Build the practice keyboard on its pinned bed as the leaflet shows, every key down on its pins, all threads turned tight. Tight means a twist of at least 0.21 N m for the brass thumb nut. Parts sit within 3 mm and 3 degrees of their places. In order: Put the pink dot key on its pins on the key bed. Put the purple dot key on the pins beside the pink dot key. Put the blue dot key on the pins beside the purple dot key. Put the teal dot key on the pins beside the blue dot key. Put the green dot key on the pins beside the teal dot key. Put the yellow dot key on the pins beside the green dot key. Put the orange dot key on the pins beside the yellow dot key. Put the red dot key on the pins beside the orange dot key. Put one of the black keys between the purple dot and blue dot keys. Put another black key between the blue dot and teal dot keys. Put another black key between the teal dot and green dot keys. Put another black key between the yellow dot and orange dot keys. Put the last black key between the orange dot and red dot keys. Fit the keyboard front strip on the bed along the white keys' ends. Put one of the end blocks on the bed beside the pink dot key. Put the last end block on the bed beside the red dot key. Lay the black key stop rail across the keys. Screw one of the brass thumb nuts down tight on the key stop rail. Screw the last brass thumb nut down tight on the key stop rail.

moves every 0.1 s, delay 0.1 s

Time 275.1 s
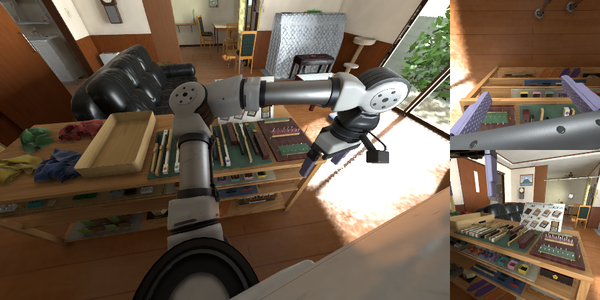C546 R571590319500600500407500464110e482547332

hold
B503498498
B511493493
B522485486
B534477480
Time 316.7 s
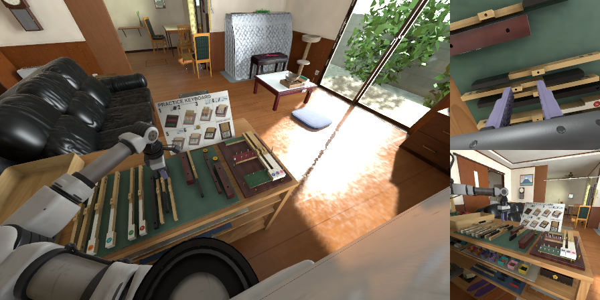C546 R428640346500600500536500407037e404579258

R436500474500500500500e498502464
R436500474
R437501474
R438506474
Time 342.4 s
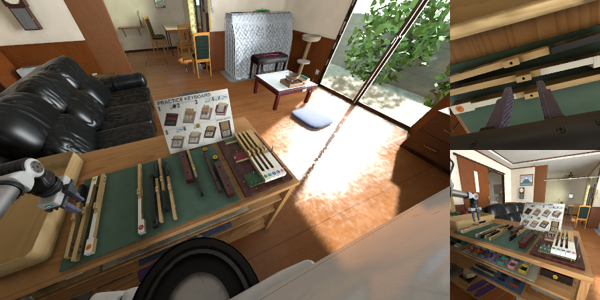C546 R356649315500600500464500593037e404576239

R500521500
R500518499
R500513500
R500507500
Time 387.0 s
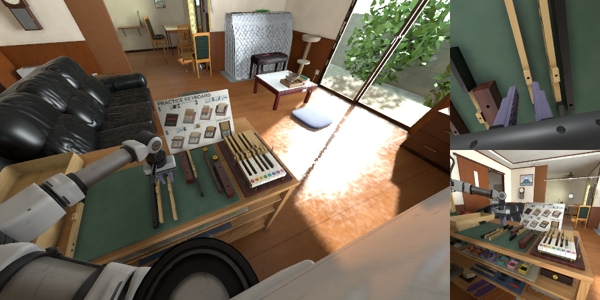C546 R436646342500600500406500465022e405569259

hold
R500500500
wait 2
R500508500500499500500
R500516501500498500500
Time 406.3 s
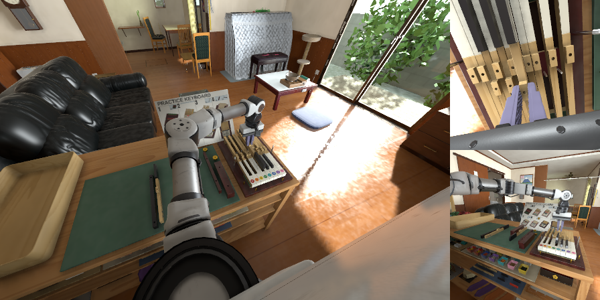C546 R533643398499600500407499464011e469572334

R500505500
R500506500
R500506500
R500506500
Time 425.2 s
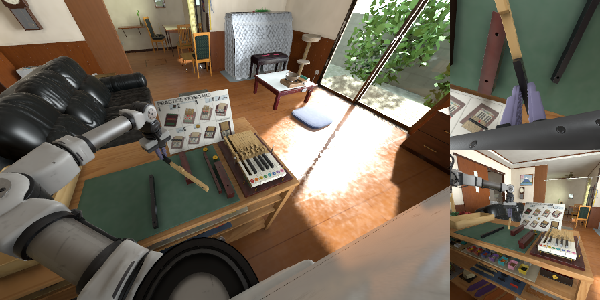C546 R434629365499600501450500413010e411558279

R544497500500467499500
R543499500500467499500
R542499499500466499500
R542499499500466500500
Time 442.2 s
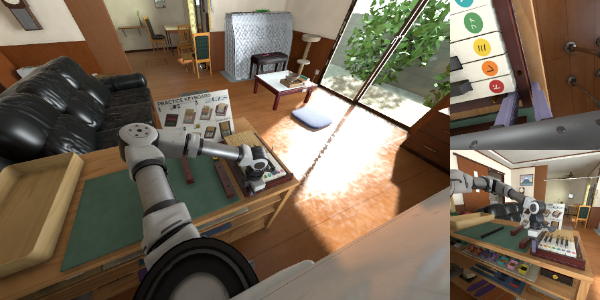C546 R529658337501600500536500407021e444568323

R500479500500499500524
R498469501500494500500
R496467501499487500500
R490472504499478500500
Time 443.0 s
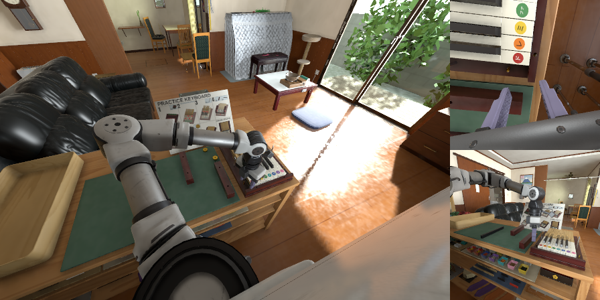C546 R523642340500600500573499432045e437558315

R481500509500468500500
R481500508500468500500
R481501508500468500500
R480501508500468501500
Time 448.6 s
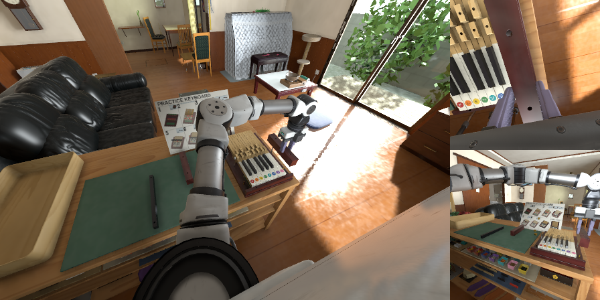C546 R573630376499600500594501535034e493558336

hold
R500501501
R500502502501499499500
R501503501
R500503500
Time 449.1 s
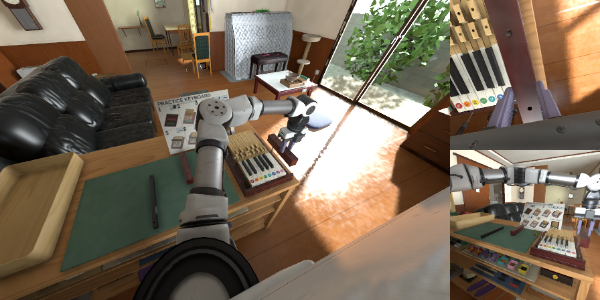C546 R573631377500600501593500536034e492559336

R500504500
R500504500
R500504500
R500503500
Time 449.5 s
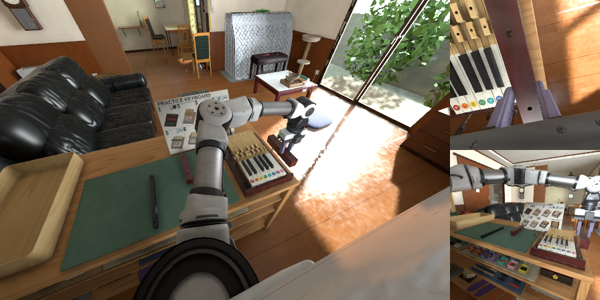C546 R573633376500600501593500536034e492559336

hold
hold
hold
R500500500499500500500
R500500501498500501500
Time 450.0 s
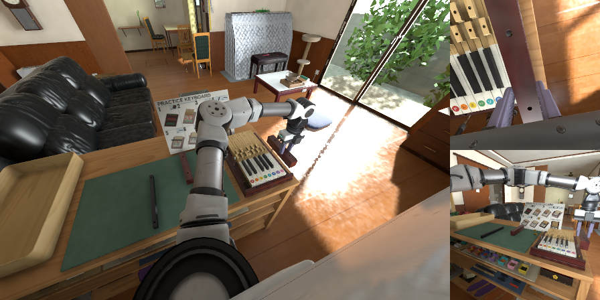C546 R573633377500600500593500536034e492560336

R501501502497500501500
R501501502497500502500
R501502502498500501500
R500503501499500501500
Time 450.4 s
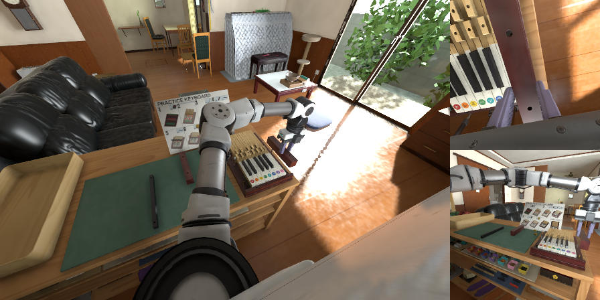C546 R573634377498600496593503536034e495561336

R500505501500500500500
R500505501
R500505501
R500506501
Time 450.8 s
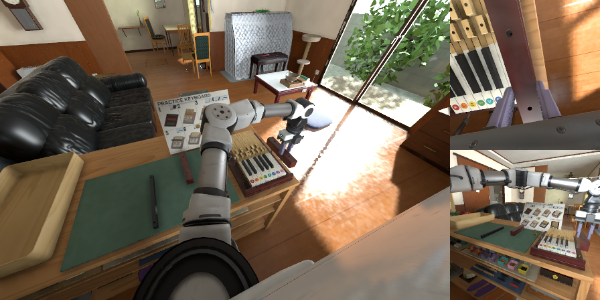C546 R573636377498600495593504536034e496562337

R500507500502500499500
R500506500
R499506499503501499500
R499505499503501499500
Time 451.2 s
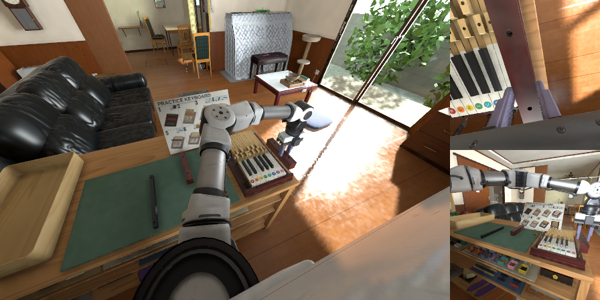C546 R573639377499600499593501536034e494563337

R499506499503500499500
R500505499
R500505500
R500505500
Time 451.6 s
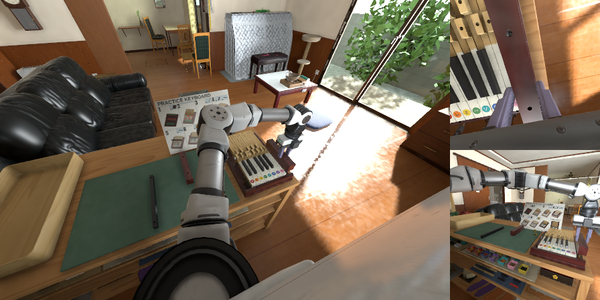C546 R573641377500600500593500536034e493563337

R500505500
R500505500
R500505500
R500505500
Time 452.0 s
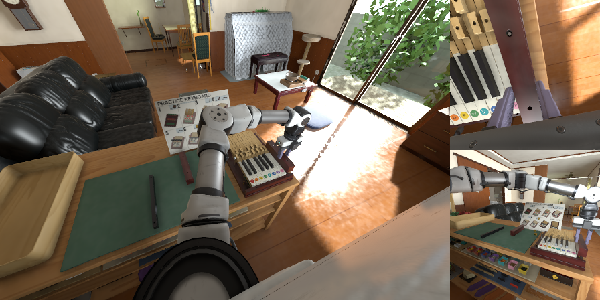C546 R573643377500600500593500536034e493565337

R500505500
R500505500
R500505500
R500505500
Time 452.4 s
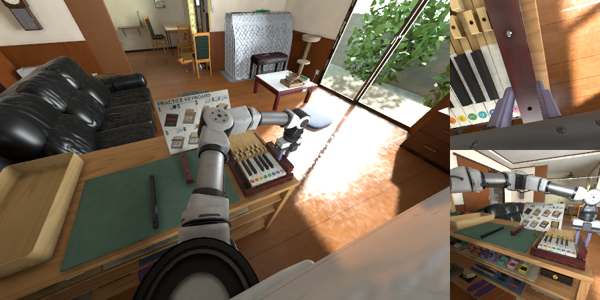C546 R573646377500600500593500536034e493566337

R500505500
R500505500
R500505500
R500505500
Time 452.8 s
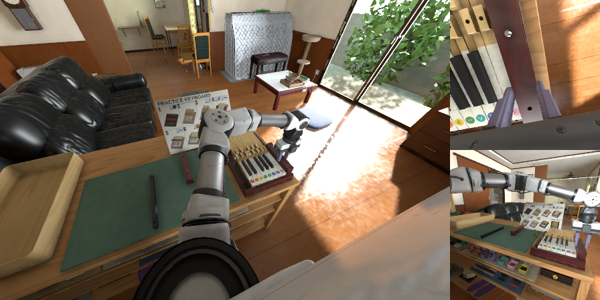C546 R573648377500600500593500536034e494567337

R500505500
R500505500
R500505500
R500505500
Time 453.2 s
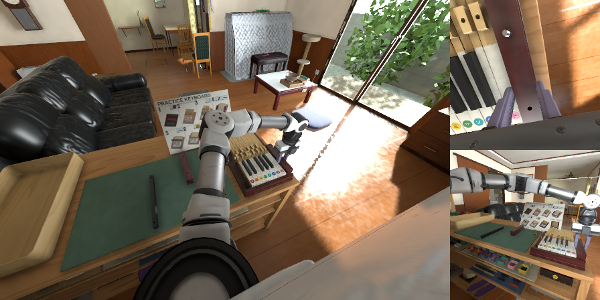C546 R573650377500600500593500536034e494568337

R500505500
R500505500
R500505500
R500504500
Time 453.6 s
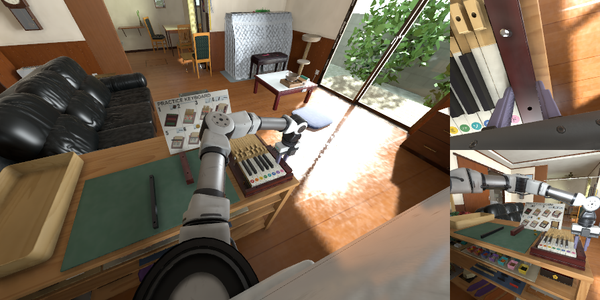C546 R573652376500600500593500536034e494569338

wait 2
R500500500
R500500500500500500510
R500500500500500500505
hold
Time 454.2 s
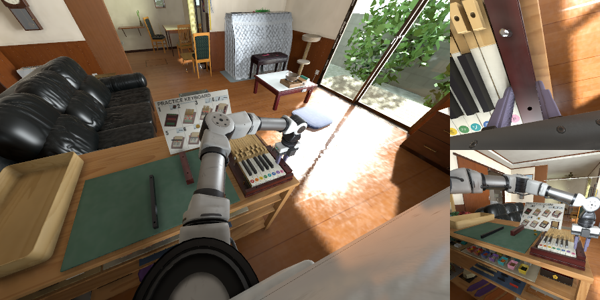C546 R573652377500600500593500536041e494569338

hold
hold
hold
hold
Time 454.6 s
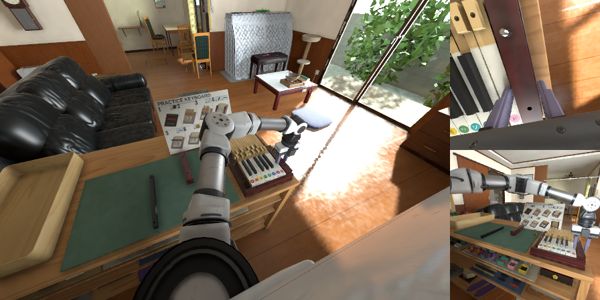C546 R573652377500600500593500536039e494569338

hold
R500489500
R499478500500500500506
R497471500
R491472499
R475478498
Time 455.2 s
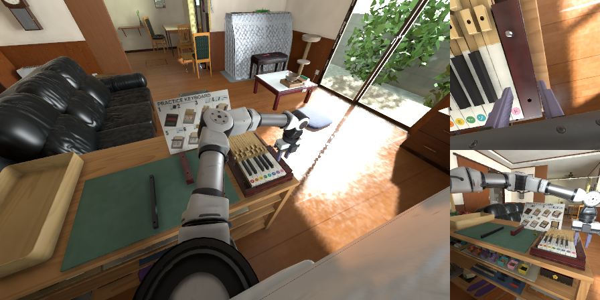C546 R572644377500600501593500536039e492564337

R458484497
R442492495
R434496494
R430499494
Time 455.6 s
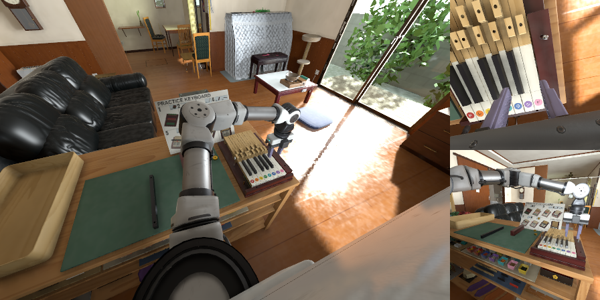C546 R554638375500600501593500536045e472558333

R429500495
R429501494
R430501494e446498471
R430500494
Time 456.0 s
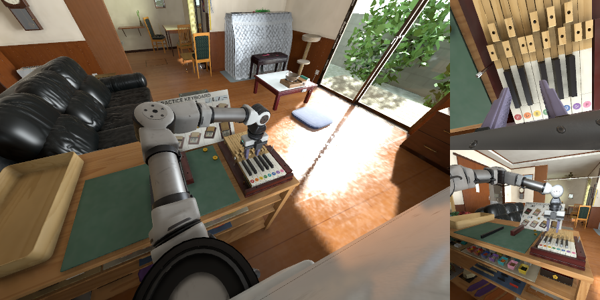C546 R522638373500600501593499536045e449556323

R430500495
R430500495
R430500494
R430501494
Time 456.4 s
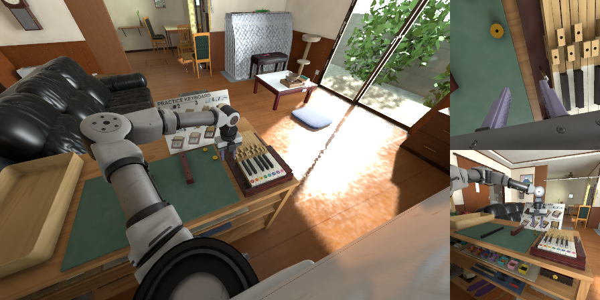C546 R493638370500600501593499536045e431555308

R431501494
R432503495
R434504495
R443507496
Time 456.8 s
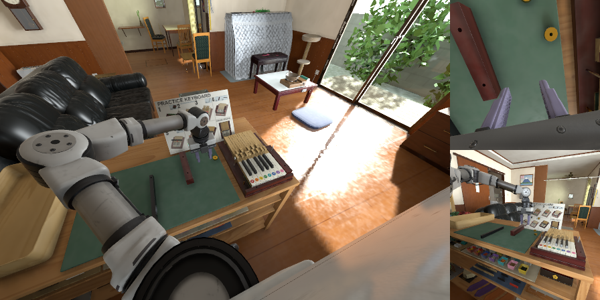C546 R469639368500600500593499536045e419555293

R454509496
R471511498
R484511499
R494508500
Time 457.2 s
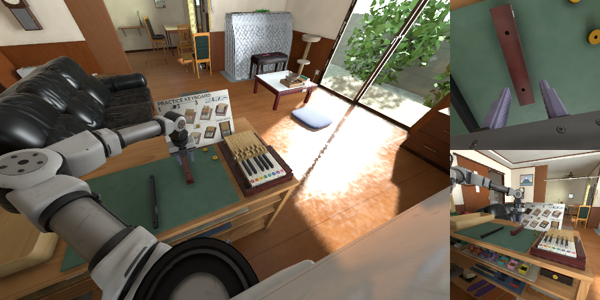C546 R452642367500600500593500536045e415558288

hold
hold
hold
R500508500
R499516501500499500500
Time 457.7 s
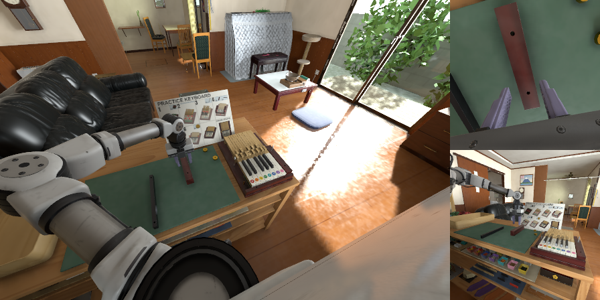C546 R451644367500600500593500536045e415559288

R499522501
R499522501
R500519500
R500514500
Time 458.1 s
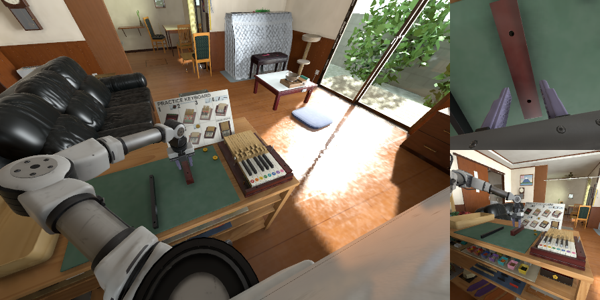C546 R451653367500600500593500537045e415563289

hold
R500503500
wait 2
R500500500500500500460
R500500500500500500460
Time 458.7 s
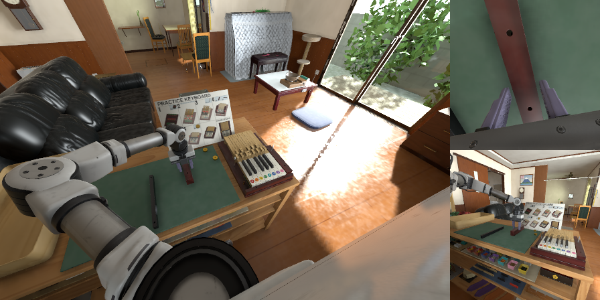C546 R451655367500600500593500537045e415565290

R500500500500500500460
hold
R500500500500500500463
hold
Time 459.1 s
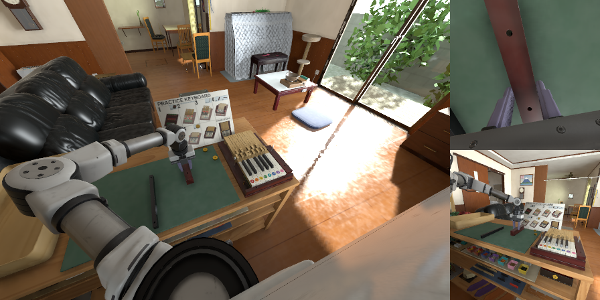C546 R451655367500600500593500537034e415564290

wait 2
R500492500
R501482500
R504470499
R509463498
R516461497
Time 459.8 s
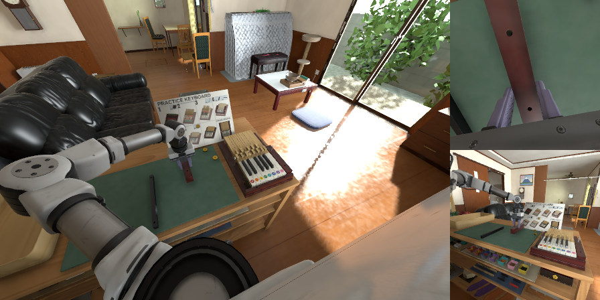C546 R453645367500600500593500537034e415559288

R525463495
R536469494
R545474493500501501500
R553482492
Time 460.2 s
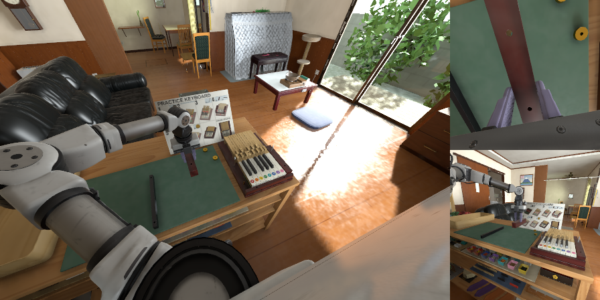C546 R464633365500600500593500537034e419550290

R558488491500501500500e513499521
R560494490e512511525
R560497490500501499500e517509528
R559499491e522501529
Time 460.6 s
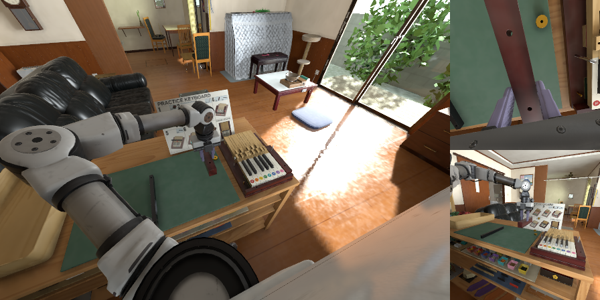C546 R490629361500600500593500536034e425552300

R557499491e526498529
R551500492
R544500492
R535500494
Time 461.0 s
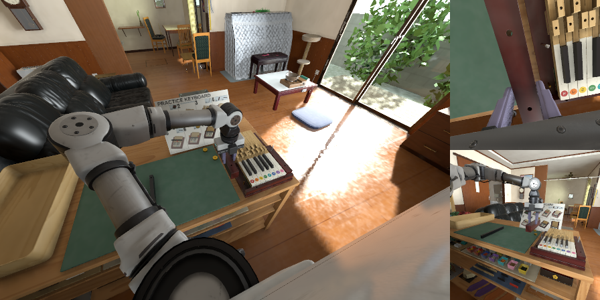C546 R509629358500600500594500535034e435550311

R528500495500501500500
R519502497
R511503499
R504503500
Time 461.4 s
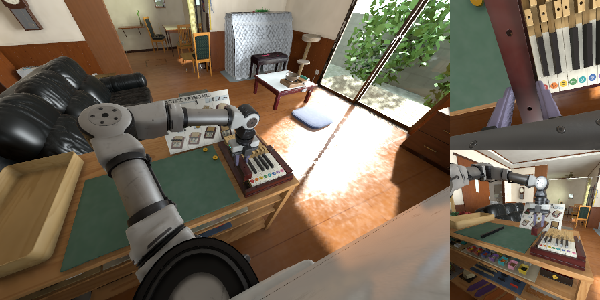C546 R519629356500600500594500535034e441551316

R502501500
hold
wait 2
R500500500501499500500
R500501500
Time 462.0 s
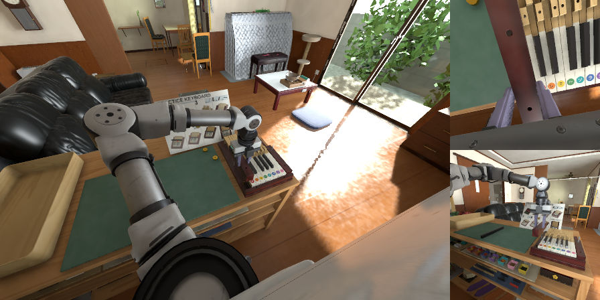C546 R520630356500600500594500535034e441551316

R501502500500498500500
R501504500
R500505500
R499505500
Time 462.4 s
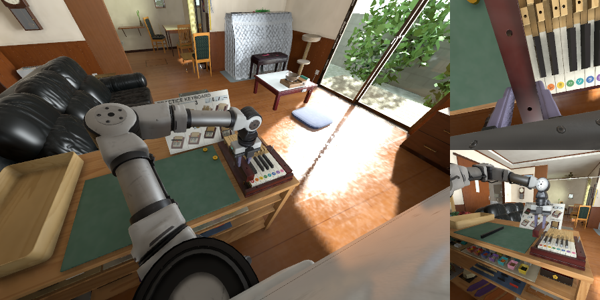C546 R521631356500600500593500537034e441551316

R500504500
R500502500
hold
hold
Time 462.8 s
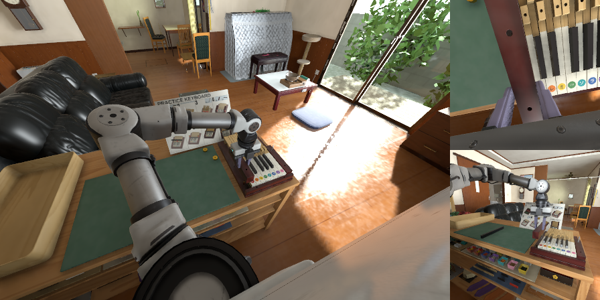C546 R521633356500600500593500537034e441552317

hold
R500500500500500499500
R499500501500500498500
R498501501499500497500
R498501501499500497500
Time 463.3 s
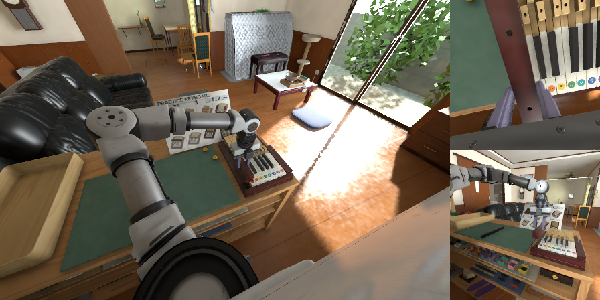C546 R520633356503600499593498536034e440553316

R498502501499500497500
R499503501
R499504501
R499505501
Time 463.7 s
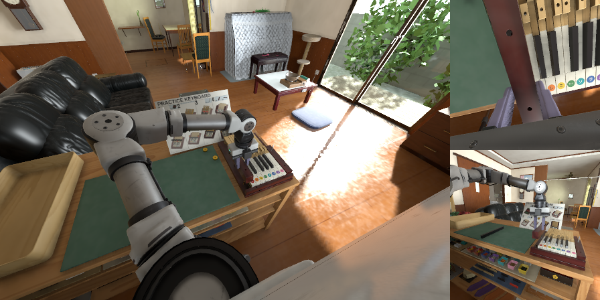C546 R520634356505600498593496536034e439555315

R499506501501500501500
R500506501
R500506501501500502500
R501506501501500502500
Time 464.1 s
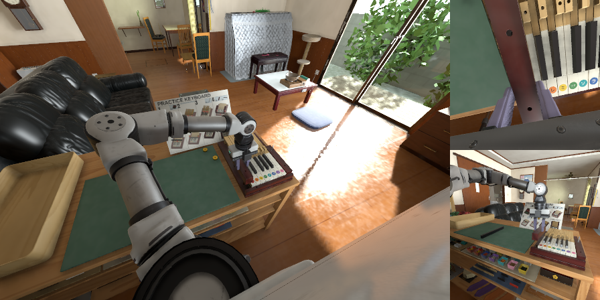C546 R520637356504600499593496536034e439556316

R501506501501500502500
R501506501502500502500
R501505501502500503500
R500505500
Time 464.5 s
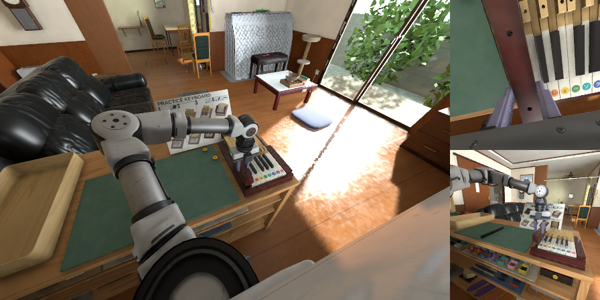C546 R521639356501600500593499536034e441555318

R500506501
R500506501
R500505501
R500505501
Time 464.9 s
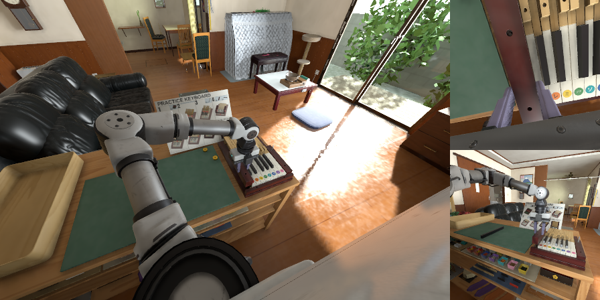C546 R521642356500600500593499536034e442556318

R500506501
R500505501
R500505501
R500505501
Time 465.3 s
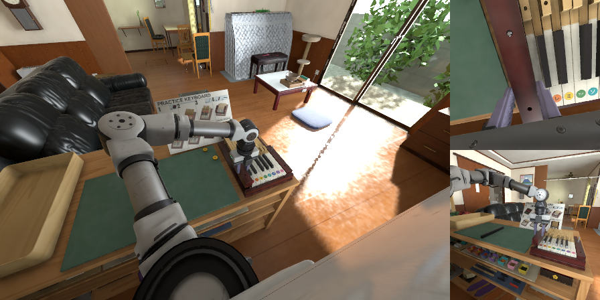C546 R521644356500600500593499536034e442557319

R500506501
R500506501
R500506501
R500505501
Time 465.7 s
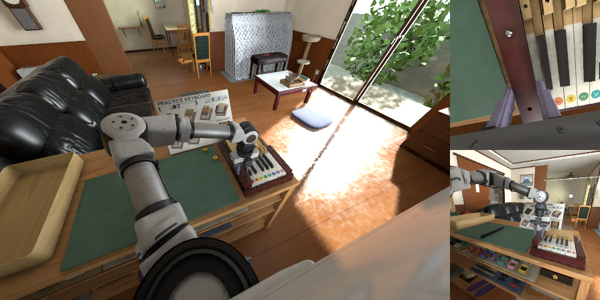C546 R521646356500600500593499536034e442559319

R500505501
R500505501
R500506501
R500506501
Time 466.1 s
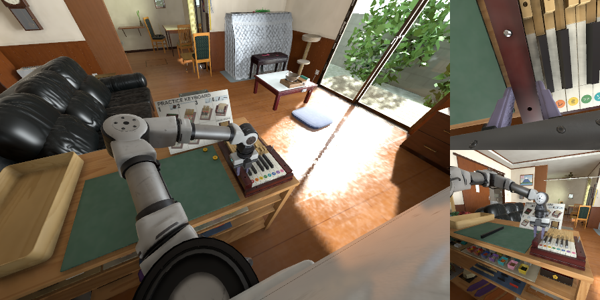C546 R521648356500600500593500536034e442560320

R500506501
R500505501
R500505501
R500505501
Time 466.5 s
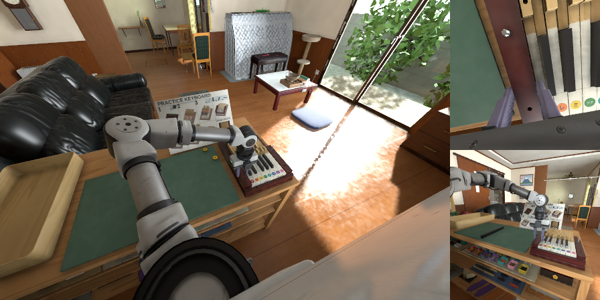C546 R521651356500600500593500536034e442561320

R500506501
R500505501
hold
hold
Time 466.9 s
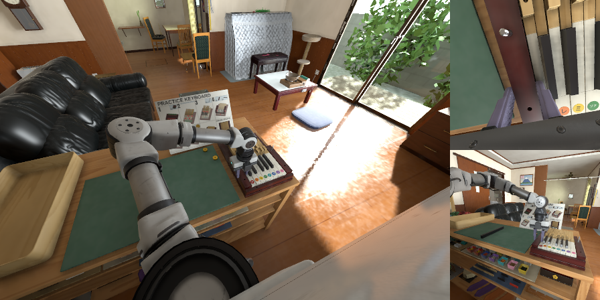C546 R521652356500600500593500536034e442562320

hold
R500499501
R500500501500500500510
R500499501500500500505
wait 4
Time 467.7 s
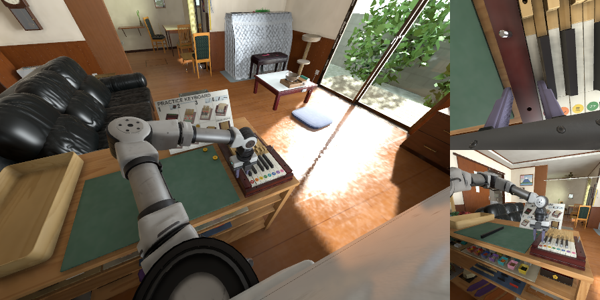C546 R521652356500600500593500536039e443562320

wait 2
R500491500
R499481499500500500487
R494476499
R486479498
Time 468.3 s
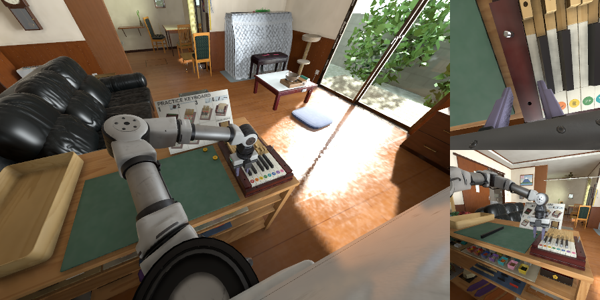C546 R520646356500600500593499536039e441559319

R469485496
R453490493
R440495492
R435498491
